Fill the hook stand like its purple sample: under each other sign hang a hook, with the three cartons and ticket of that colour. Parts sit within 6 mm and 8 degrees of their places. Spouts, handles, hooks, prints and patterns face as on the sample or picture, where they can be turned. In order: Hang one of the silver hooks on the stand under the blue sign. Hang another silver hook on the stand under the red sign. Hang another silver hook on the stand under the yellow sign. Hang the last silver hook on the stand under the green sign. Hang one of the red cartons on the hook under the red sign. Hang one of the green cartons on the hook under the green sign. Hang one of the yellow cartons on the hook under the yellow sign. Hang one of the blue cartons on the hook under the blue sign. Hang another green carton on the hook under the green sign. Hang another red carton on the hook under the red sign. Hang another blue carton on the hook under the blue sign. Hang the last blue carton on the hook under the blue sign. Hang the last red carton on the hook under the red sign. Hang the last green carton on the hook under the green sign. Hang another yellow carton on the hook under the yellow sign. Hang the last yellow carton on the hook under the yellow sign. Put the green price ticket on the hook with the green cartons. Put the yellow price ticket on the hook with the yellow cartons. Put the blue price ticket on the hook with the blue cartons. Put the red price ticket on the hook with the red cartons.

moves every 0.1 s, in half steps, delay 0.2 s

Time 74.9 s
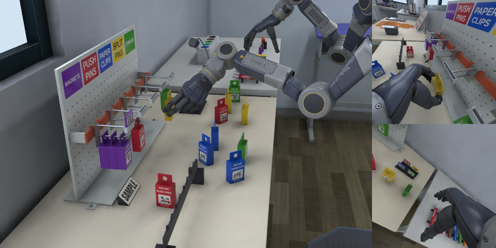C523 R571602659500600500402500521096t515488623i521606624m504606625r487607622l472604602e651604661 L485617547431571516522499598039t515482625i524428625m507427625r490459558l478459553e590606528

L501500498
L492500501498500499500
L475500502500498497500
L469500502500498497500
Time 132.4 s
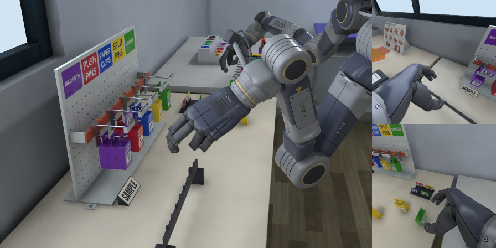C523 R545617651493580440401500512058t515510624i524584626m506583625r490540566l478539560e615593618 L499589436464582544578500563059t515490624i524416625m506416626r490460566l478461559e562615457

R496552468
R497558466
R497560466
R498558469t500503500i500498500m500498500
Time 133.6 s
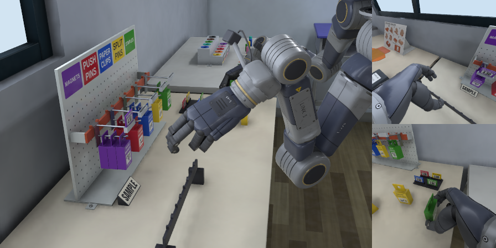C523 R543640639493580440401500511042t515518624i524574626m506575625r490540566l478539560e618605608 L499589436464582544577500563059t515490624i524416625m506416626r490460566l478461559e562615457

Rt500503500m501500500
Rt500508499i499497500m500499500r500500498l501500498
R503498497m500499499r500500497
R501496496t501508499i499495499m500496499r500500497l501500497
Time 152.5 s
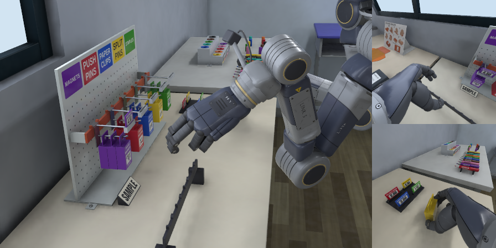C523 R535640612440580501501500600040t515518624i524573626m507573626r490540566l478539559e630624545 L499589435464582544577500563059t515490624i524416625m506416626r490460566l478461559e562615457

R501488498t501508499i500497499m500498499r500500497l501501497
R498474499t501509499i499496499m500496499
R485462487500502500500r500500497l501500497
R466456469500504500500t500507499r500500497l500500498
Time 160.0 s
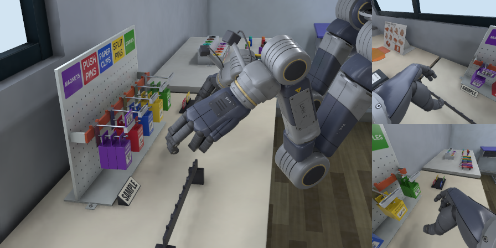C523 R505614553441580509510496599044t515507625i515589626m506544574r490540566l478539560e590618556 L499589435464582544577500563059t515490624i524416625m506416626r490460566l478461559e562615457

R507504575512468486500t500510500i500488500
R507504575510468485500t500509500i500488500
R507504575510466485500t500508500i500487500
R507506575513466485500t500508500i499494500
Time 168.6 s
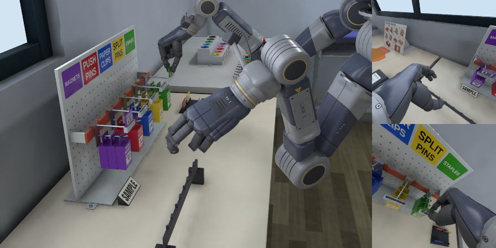C523 R485593573497600504407496537000t516539624i517552626m506545563r490543556l478542551e566596577 L499589435464582544577500563059t515490624i524416625m506416626r490460566l478461559e562615457

Rt499500500i500499500
Rt500498500i500501500
Rt500497500i500503500
R502500501t501497500i500505500
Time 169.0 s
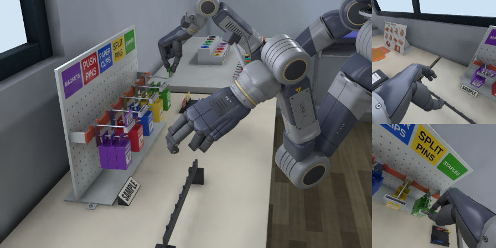C523 R485593573497600504407496537000t515538625i517553626m506545563r490543556l478542551e566596577 L499589435464582544577500563059t515490624i524416625m506416626r490460566l478461559e562615457

Rt501493500i499513500m500499503r500499502l500499501
Rt500492499i498518499m500499507r500500504l501497503
Rt499496500i498509499m500498507r500499503l500499504
Ri499502499m500498504r500498506l500499503
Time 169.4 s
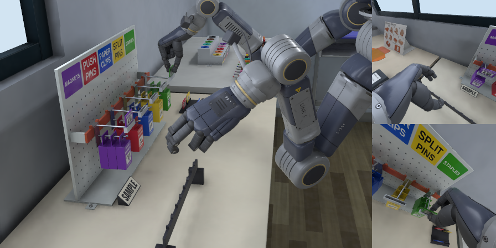C523 R485593573497600504407496537004t516532625i517558627m506544565r490542557l478541551e566596577 L499589435464582544577500563059t515490624i524416625m506416626r490460566l478461559e562615457

Rm500499503r500498505l500501504
R505490510t500501500i500498500r500499505l501499504
R508474525m500500502r500500502l501499504
R514470549m500501502r500500502
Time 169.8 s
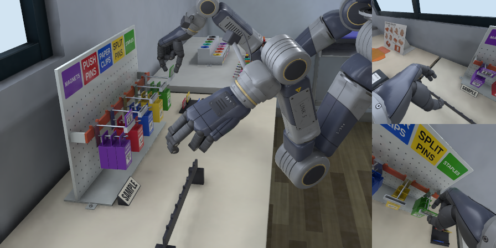C523 R485593573497600504407496537009t515529625i515564625m506542571r490540564l478540556e566596577 L499589435464582544577500563059t515490624i524416625m506416626r490460566l478461559e562615457

R519484577500500503500
R523506596
R525524603500500503500m500501501
R525534603e543522536
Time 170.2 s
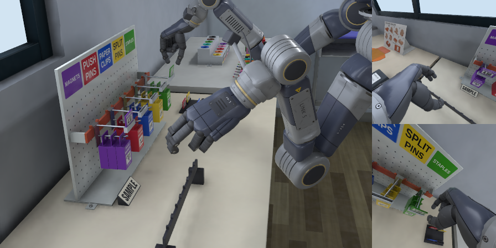C523 R488589586496600504407494537009t515530625i515564626m506543573r490540566l479539560e568596583 L499589435464582544577500563059t515490624i524416625m506416626r490460566l478461559e562615457

R523544599500502503500e544522532
R522552595
R521560589500500503500
R521566586
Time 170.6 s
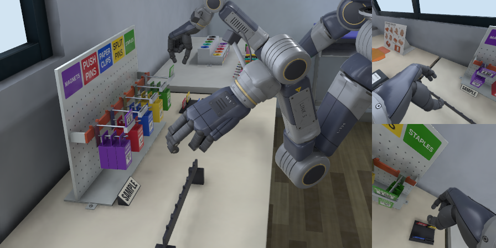C523 R493597608494600504408493538009t515530624i515564626m506544574r490540566l479539560e578601590 L499589436464582544577500563059t515490624i524416625m506416626r490460566l478461559e562615457

R520572581500500503500
R518576571499500504500
R516578561
R512572544
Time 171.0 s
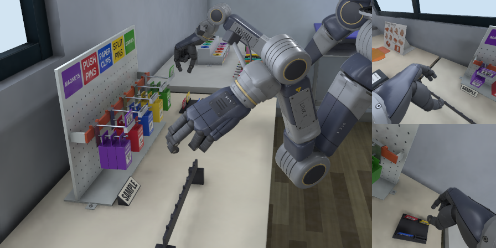C523 R496612626493600504408492538009t515530624i515564626m506544574r490540566l479539560e586606591 L499589436464582544577500563059t515490624i524416625m506416626r490460566l478461559e562615457

R508562525
R504542511
hold
R501500498
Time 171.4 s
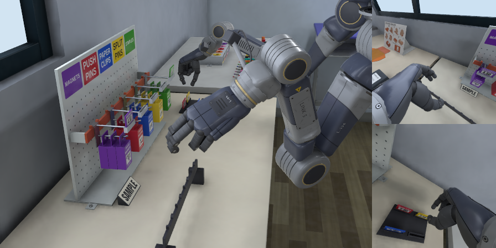C523 R498627635492600503408491538009t515530624i515564626m506544574r490540566l479539560e590609590 L499589436464582544577500563059t515490624i524416625m506416626r490460566l478461559e562615457

hold
hold
hold
hold
hold
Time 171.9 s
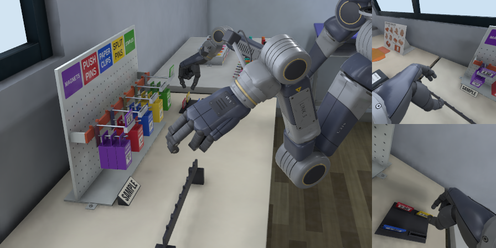C523 R498628635492600504408491538009t515530624i515564626m506544574r490540566l479539560e590609590 L499589436464582544577500563059t515490624i524416625m506416626r490460566l478461559e562615457

R500498497
hold
R501498498
hold
R503500500
R503518500
R503536500t500505500i500496500
R503540500502502501500i500495500
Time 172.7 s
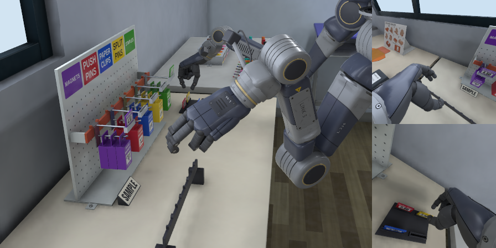C523 R498629635492600504408491538009t515530624i515564626m506544574r490540566l479539560e590609590 L499589436464582544577500563059t515490624i524416625m506416626r490460566l478461559e562615457

R501532498t500505500i501494500
R501516498t500505500i501494500
Rt500505500i501494500
Rt500505500i501494500
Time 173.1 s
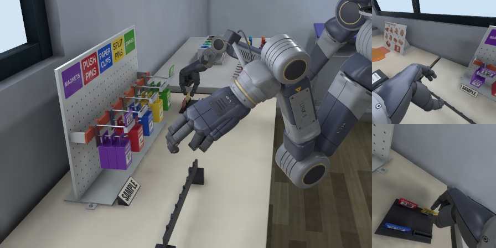C523 R498637635491600504408490538001t515535625i516558626m506544574r490540566l479539560e592611588 L499589436464582544577500563059t515490624i524416625m506416626r490460566l478461559e562615457

Rt500505500
Rt500502499i500497499
Rt501506497i501493497m500500499r500500498l500500499
Rt501509496i501491496m500500497r500500497l501500497
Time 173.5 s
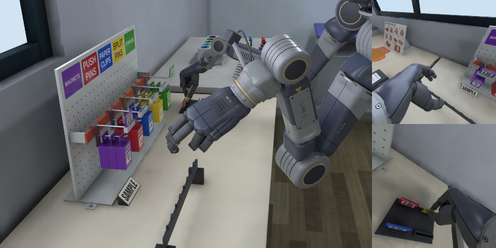C523 R498637635491600504408490538000t515539625i517554626m506544574r490540566l479539560e592611588 L499589436464582544577500563059t515490624i524416625m506416626r490460566l478461559e562615457

Rt501511496i501494497r500500497
Rt501510497m500500497r500500497l501501497
R504484498m500500497r500500497
R504466495m500500497r500500497l500500498
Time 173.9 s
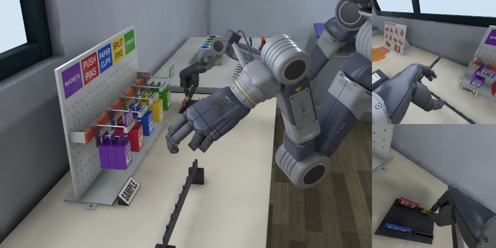C523 R498637635491600504408490538000t515538624i517551625m506544571r490540563l479539556e592611588 L499589436464582544577500563059t515490624i524416625m506416626r490460566l478461559e562615457

R509446484m500500497r500500497l500500498
R514436465499500502500
R520432443496500502500i501496498m500500497r500501497l500501498
R522432424493500502500
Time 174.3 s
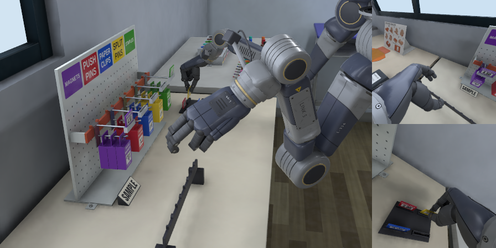C523 R500627631491599504408490538000t515537625i517550625m506544567r490540559l479540554e591611588 L499589436464582544577500563059t515490624i524416625m506416626r490460566l478461559e562615457

R520432415493500502500m500500497l500501498
R516436411493500502500
R510440408493500502500m500501498r500501499l500501499e485496495
R504440406493498502500
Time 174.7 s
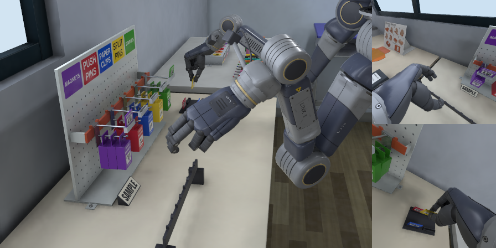C523 R504612614489599500409490539000t515537625i517550625m506544564r490541557l478541552e591612584 L499589436464582544577500563059t515490624i524416625m506416626r490460566l478461559e562615457

R497442405493498502500
R491444406494500500500t502511497r499501499
R486446406494500500500
R481448405493498502500
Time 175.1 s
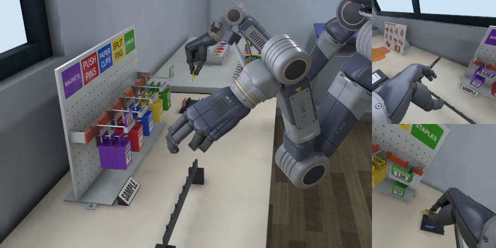C523 R503600593487599495409490539000t515537625i517550625m506545563r490542556l478542551e585610583 L499589436464582544577500563059t515490624i524416625m506416626r490460566l478461559e562615457

R473452406493498502500
R467456406493500502500
R460460408493500502500
R453464410495500503500
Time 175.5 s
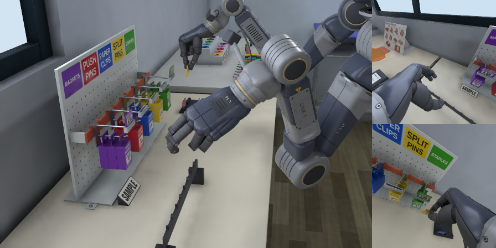C523 R497590573486599491409491539000t515537625i517550625m506545563r490542556l478542551e574604578 L499589436464582544577500563059t515490624i524416625m506416626r490460566l478461559e562615457

R448474416495500503500
R447486426495500503500
R457502445
R469514466
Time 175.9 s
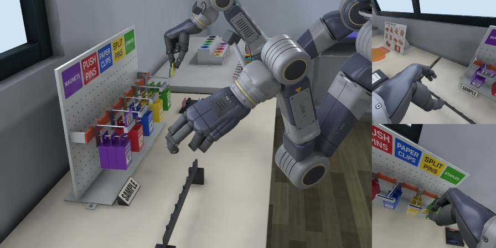C523 R486584554485598487409491540000t515537625i517550625m506545563r490542556l478542551e564596571 L499589435464582544577500563059t515490624i524416625m506416626r490460566l478461559e562615457

R485512484
hold
R503498500
hold
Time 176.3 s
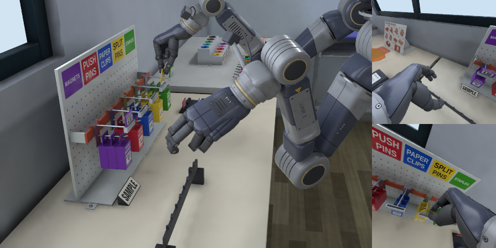C523 R481587549484598486409491540000t515537625i517550625m506545563r490542556l478542551e563595568 L499589435464582544577500563059t515490624i524416625m506416626r490460566l478461559e562615457

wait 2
R503500503
hold
R503500503
hold
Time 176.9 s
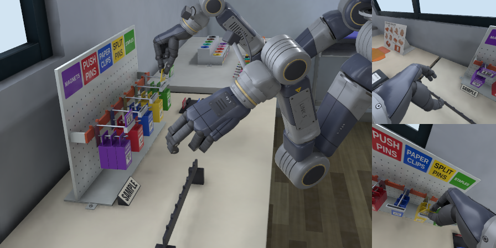C523 R481587549484598486409491540000t515537625i517550625m506545563r490542556l478542551e563596568 L499589435464582544577500563059t515490624i524416625m506416626r490460566l478461559e562615457

hold
R500498503498498496500
R497496503496496489500t503511496i500497498r500501500
R496496505498496487500
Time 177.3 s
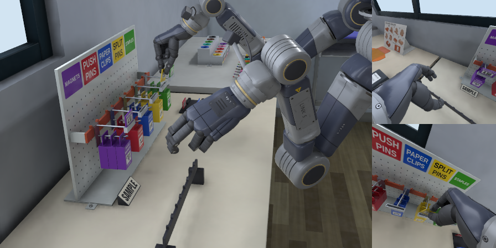C523 R481587550485598486408492539000t515537625i517550625m506545563r490542556l478542551e563595568 L499589435464582544577500563059t515490624i524416625m506416626r490460566l478461559e562615457

R497498503498498487500
R499504502
R502514501
R502516501
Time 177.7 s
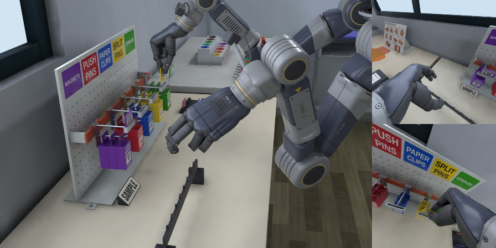C523 R480587550494598484407500538000t516538624i517550625m506545563r490543556l478542551e560591568 L499589435464582544577500563059t515490624i524416625m506416626r490460566l478461559e562615457

R503514503500500500500
R503510505503500500500
R503506508506500500500
R502506501517500496500e495490506
